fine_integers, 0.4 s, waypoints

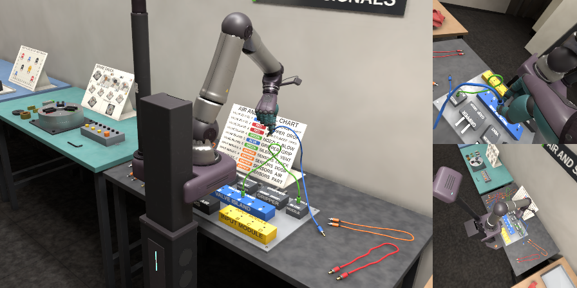R 379 -67 1128, 4 -11 -99, -94 -34 0, 2, tips 18 35 124, 16 57 125, 7 45 63, -10 43 56, -22 42 51. Base. Camera -897 -923 1726, 68 61 -40, 67 -74 2
37908,-6667,112806,25065,-17681,1509,161,1758,3459,12425,1589,5723,12528,658,4518,6295,-1032,4273,5564,-2198,4158,5100,0,0,0

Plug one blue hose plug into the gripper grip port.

38037,-6307,112868,22778,-16555,5555,0,1798,6657,10927,2281,2568,10839,651,4484,6333,-1067,4224,5605,-2157,4155,5106,-10,6,0
